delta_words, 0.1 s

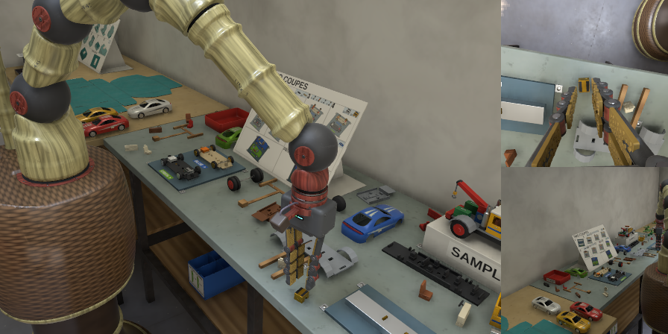R 106 589 684, 0 100 1, -75 -1 66, 24. Base. Camera 647, 0 46 89, 100 -1 0

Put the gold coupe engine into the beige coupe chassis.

R down 15 tipaway 0 open 5 B500500500
